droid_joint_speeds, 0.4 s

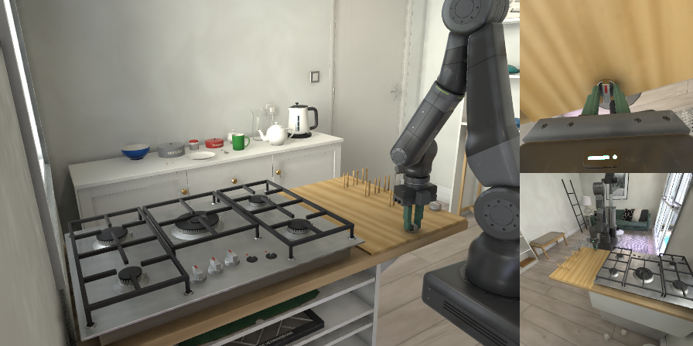R joints -15 24 127 0 29 23, 327 6 30, 0 0 -100, -14 -99 0, 23. Torso joints 459. Base. Camera -428 799 519, 88 -37 -30, -40 -92 -4

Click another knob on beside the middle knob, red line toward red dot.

[0.00, 0.00, 0.00, 0.00, 0.00, 0.00, 1.00, 0.000, 0.000, 0.000, 0.000]
